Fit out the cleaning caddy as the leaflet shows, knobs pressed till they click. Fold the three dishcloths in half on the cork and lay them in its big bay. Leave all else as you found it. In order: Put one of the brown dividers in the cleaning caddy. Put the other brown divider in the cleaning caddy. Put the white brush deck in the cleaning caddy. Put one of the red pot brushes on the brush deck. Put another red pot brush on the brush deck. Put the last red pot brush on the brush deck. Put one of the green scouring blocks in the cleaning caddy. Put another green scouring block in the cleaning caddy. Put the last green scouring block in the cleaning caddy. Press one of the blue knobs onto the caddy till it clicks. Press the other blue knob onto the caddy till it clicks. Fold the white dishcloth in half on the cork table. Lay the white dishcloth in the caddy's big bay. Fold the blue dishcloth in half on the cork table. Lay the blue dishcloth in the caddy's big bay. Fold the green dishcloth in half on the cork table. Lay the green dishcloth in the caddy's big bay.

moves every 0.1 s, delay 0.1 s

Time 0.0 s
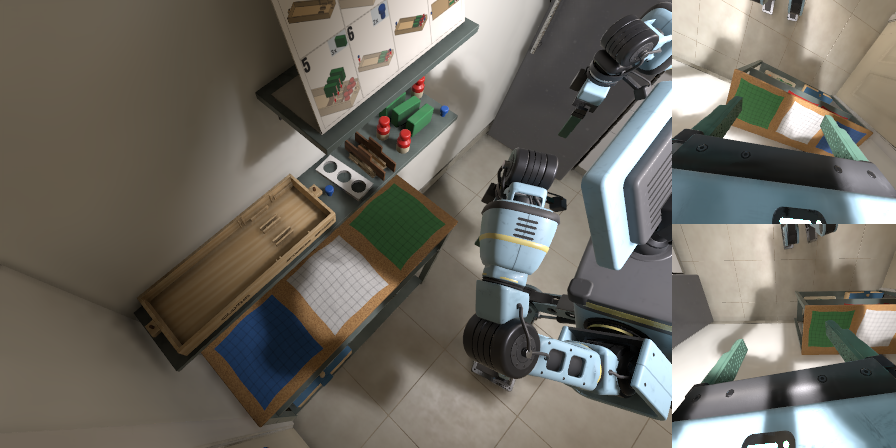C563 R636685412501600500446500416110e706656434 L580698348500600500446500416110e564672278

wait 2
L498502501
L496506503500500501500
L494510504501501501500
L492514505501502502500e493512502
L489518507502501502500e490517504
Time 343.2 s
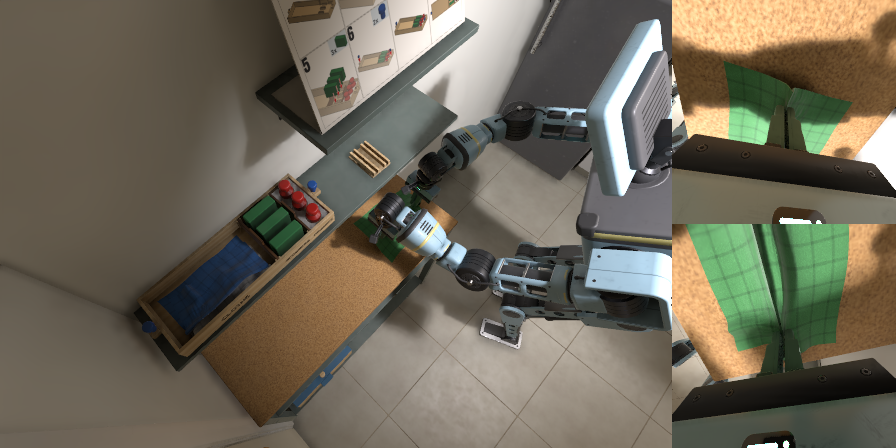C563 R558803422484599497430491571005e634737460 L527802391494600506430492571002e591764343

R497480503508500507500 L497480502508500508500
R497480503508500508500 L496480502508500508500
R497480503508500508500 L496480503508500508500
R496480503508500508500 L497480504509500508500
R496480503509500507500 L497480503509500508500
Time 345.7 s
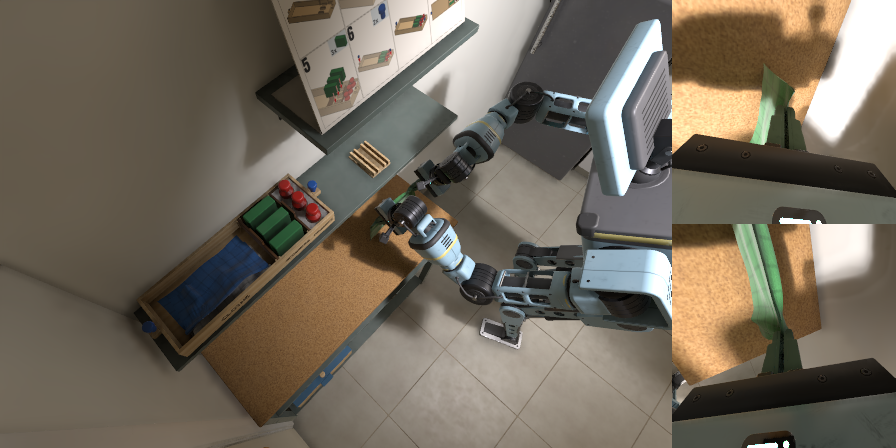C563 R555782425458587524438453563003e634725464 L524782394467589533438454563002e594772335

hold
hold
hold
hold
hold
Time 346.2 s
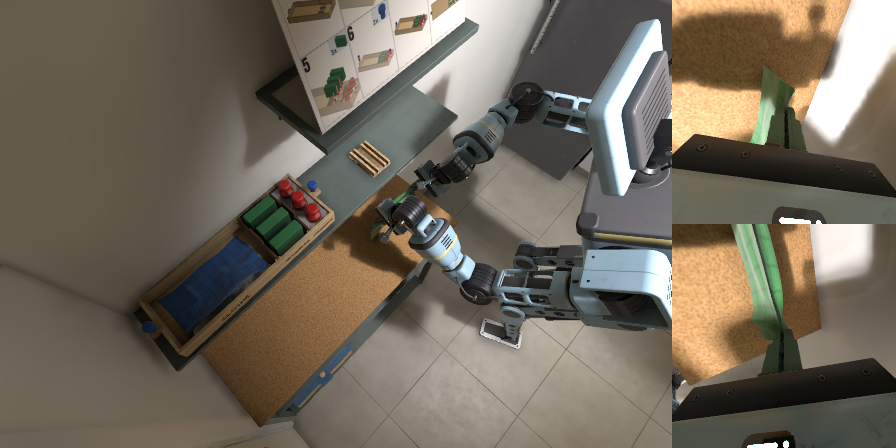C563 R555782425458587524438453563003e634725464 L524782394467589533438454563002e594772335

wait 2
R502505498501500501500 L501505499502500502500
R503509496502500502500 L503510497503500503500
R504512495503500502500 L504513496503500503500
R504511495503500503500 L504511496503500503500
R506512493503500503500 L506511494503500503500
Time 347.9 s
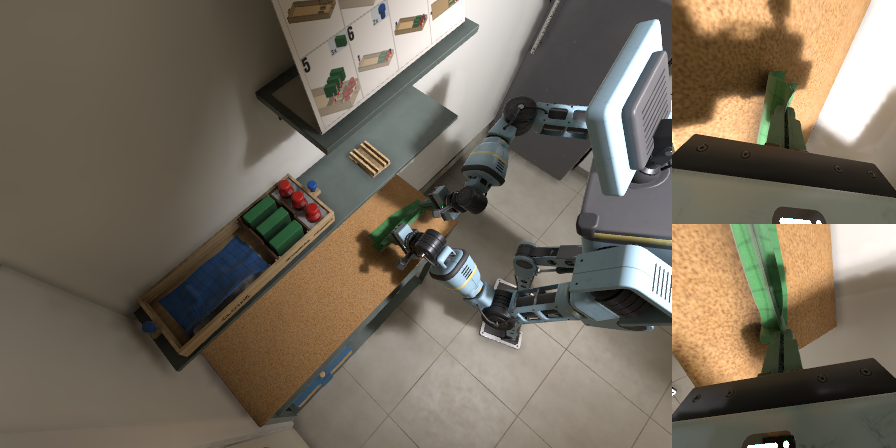C563 R565799414446577535445437555003e633735457 L534799384455577545446436555002e616792318

R509512490503500503500 L509512490503500503500
R509512491503500503500 L509512490503500503500
R509512490503500503500 L509512490503500503500
R509512491503500502500 L509512490503500503500
R508511491503500502500 L508511491503500502500e519506491
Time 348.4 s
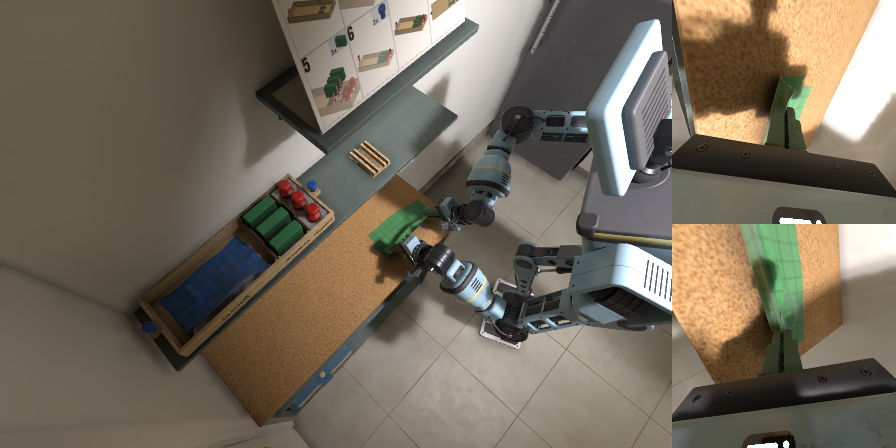C563 R570806409442572539449431551003e632740452 L540805378451572549449431551002e626797310

R505507494 L505507494
hold
hold
hold
R500500500500500501514 L500500500500500501515
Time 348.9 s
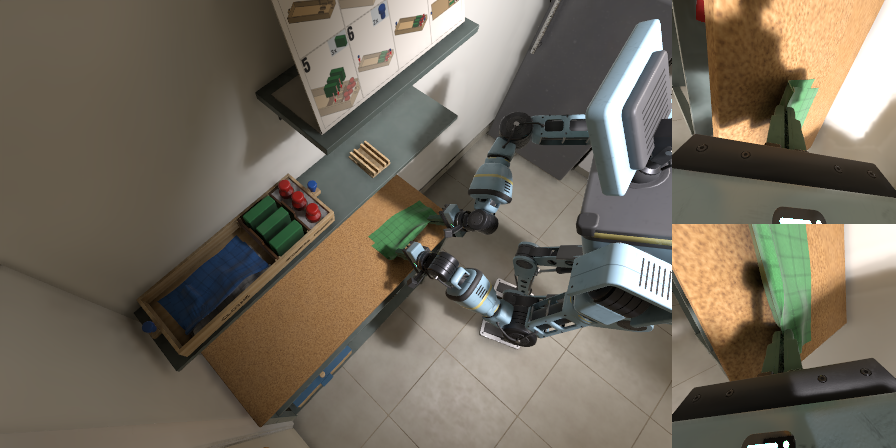C563 R572808407441570540450429550003e632741451 L541808376450570551450429550002e629798310

hold
R500500501500500500500 L500500500500500500500
hold
hold
hold
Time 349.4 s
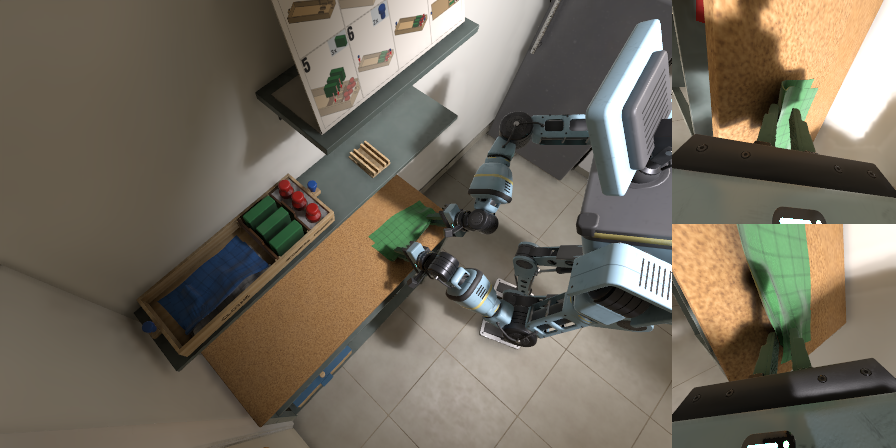C563 R572808407441570540450429550017e632741451 L541808376450570551450429550017e629798309

hold
R503497496 L503497498
R506494493 L506494495499500499500
R508492492499500499500 L507493492
R507493492 L507493492
R507493493 L507494493499500499500
R507493492498500499529 L507493494498500498529
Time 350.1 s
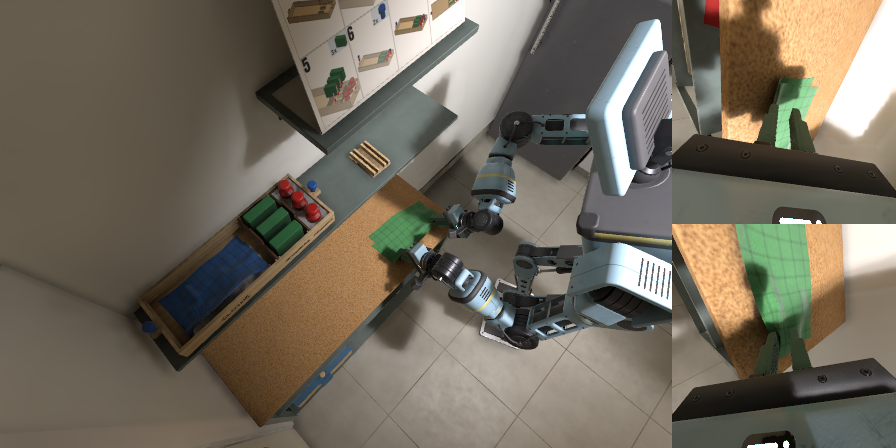C563 R575805404442571540450430551017e632740450 L545805373451571550450430550017e630798307

R506490494493499495500 L505490495493500495500
R504486497488499491500 L503486496488499491500
R503484498486499488500 L502484497485498489500
R503486498487498489500 L503485496485498489500e469487519
R502491498491499493500 L502491497491498493500
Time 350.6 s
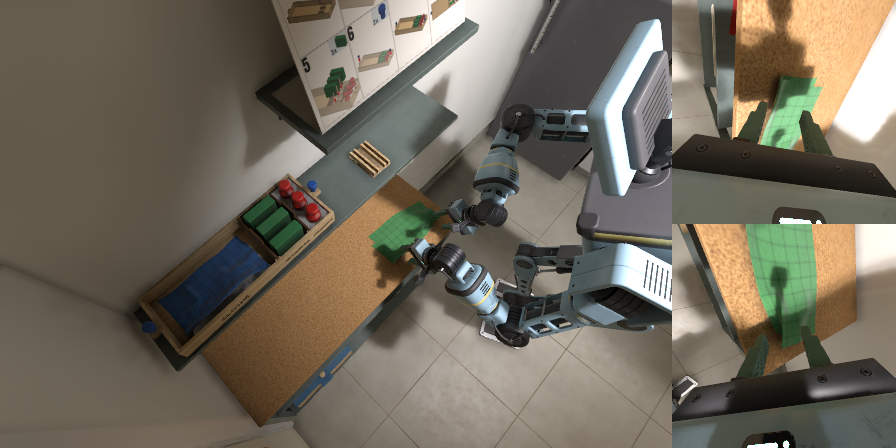C563 R578798401452584525440448561046e633736458 L547798371460585534440448561046e617793312

hold
L501500500
hold
hold
hold
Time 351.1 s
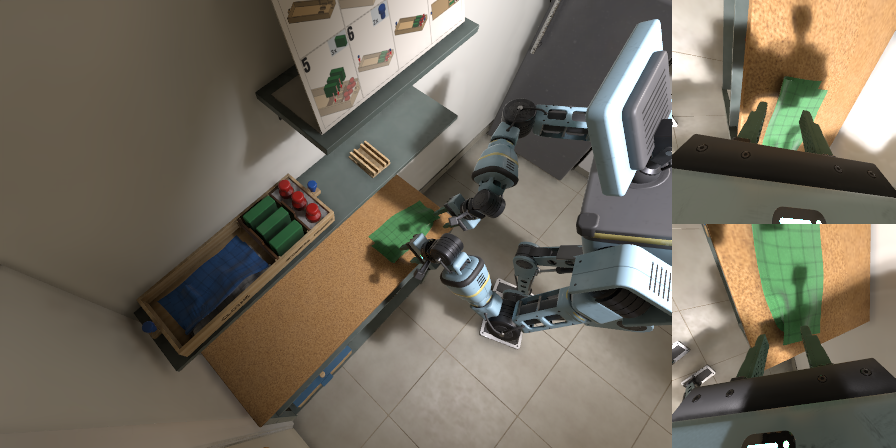C563 R578796401455587520438453563046e634736459 L547796370463588530437453562046e616792313

L499500501
L499501501
hold
hold
hold
R495506502495499496488 L496507505495501495488
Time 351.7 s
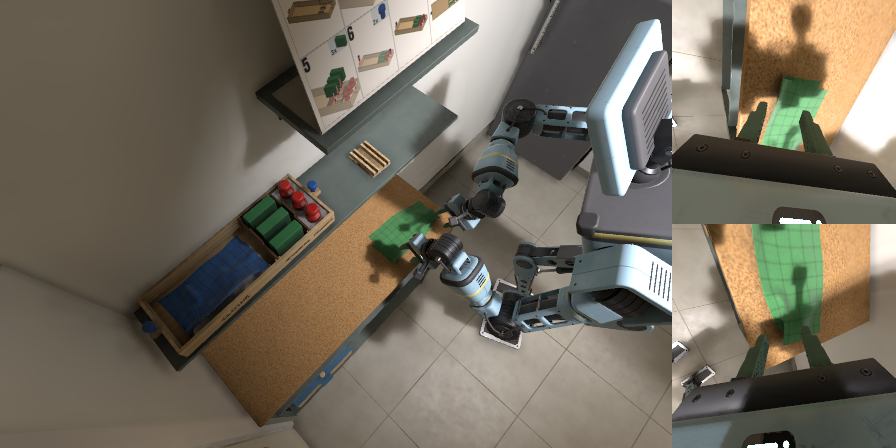C563 R578796401455587521438453563046e634736459 L547797370463588530437453562046e616792313

R489512504489499491500 L491513509490501489500
R486515506486499489500 L488515511488501487500
R488514505487499490500 L489514510489501488500
R493508502491500494500 L494508506493500492500
hold
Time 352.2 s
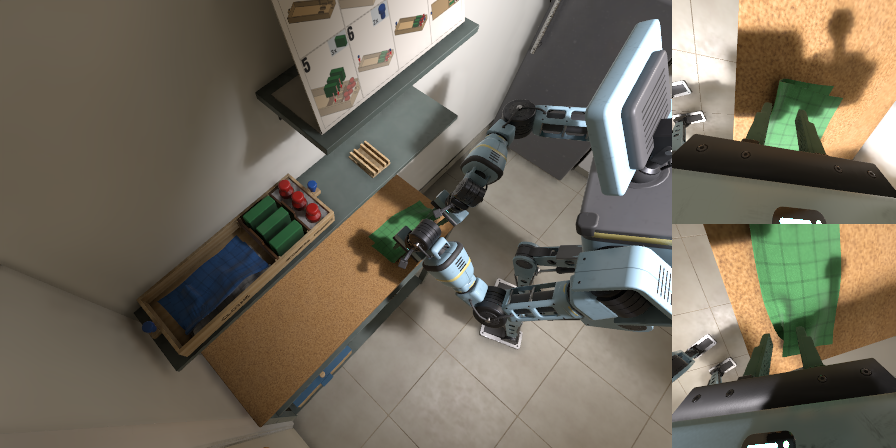C563 R573803403470595502431477569034e636741462 L542803375482597513432478569034e604785323

L501500500500500500500
L500500499
R500501500500500500496 L499501500
R500506500498500498500 L499505501498500498500
R500511499496500496500 L499510501497500495500
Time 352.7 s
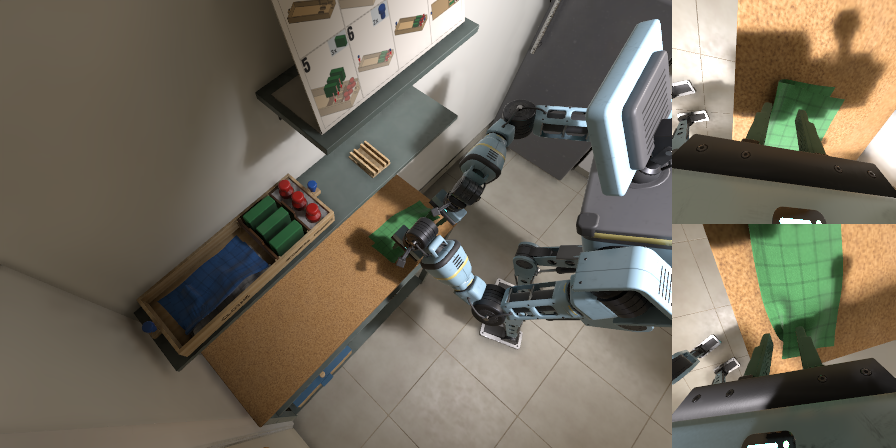C563 R573803402471596500431479569030e637741462 L542804375483598512431479570034e604784323

R500513499494500495500 L499513501496500493500
R499513499494499495500 L499513501496500493500
R499513500495499495500 L499512501496501494500
R500512500495500495500 L499511501496501494500
R500507500 L499507501
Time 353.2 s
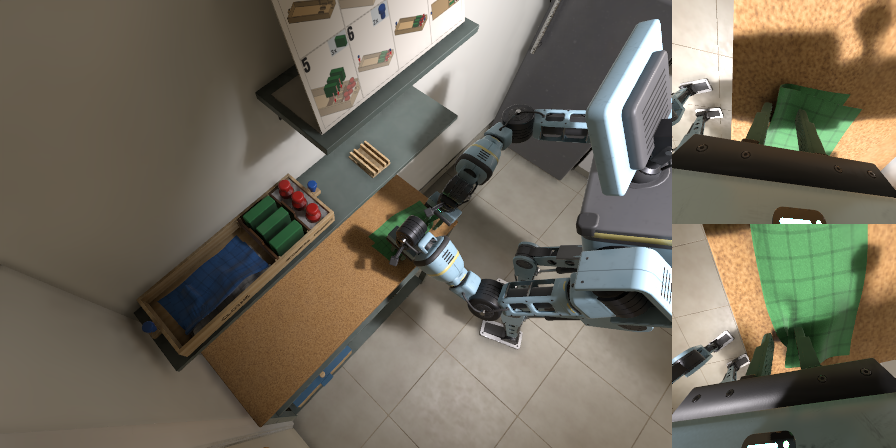C563 R572810402480598490429493571030e638746461 L541811375495600505430493571034e601781327

R500503500499500499500
hold
hold
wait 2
L500501500
R500501500
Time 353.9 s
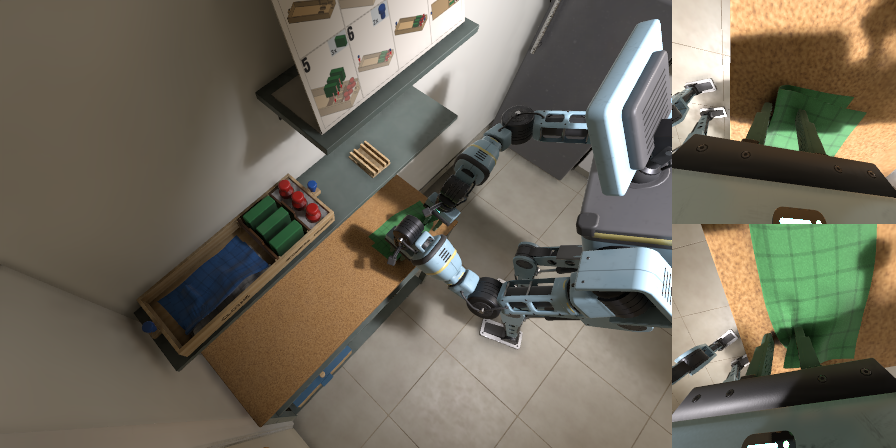C563 R572811402481598489429494571030e638746461 L541811375496600504430494571034e601781327

L500502500
hold
R500501500 L500502500
hold
R500502500 L500502500
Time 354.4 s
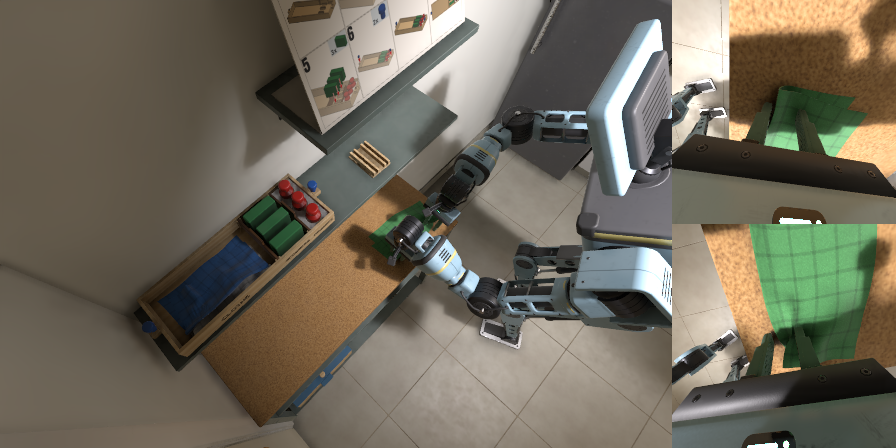C563 R572811402481598489429494571030e638746461 L541812375496600504430494571034e601781327

R500501500500500499492 L500502500500500500488
hold
hold
R500501500
hold
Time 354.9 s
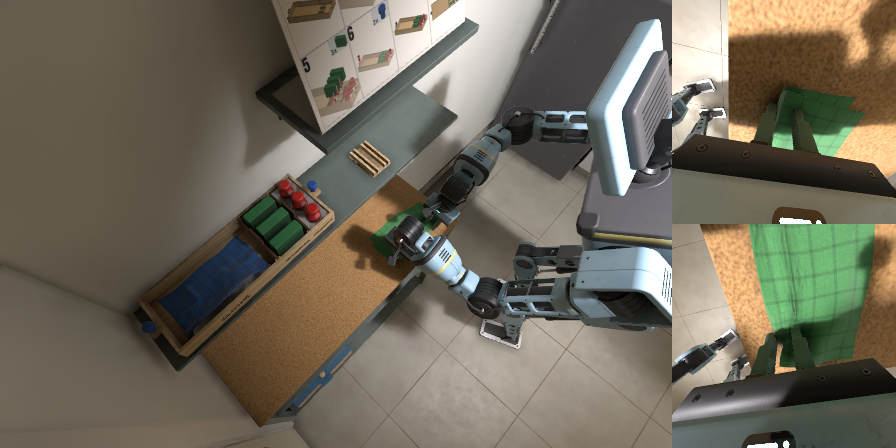C563 R573812402482598489429495571022e638746460 L541812376496600505430494571022e601781327

R500501500
hold
R500501500
hold
R500502500
hold
R500501500
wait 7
R500502500
hold
R500501500
hold
hold
hold
hold
R500501500
hold
R500502500
hold
R500501500
hold
L500502500
hold
hold
hold
hold
hold
L500501500
hold
hold
hold
hold
L500502499
hold
R500502500
hold
R500501500 L500501500
hold
L500502500
R500501500500500500490 L500502500499500500490
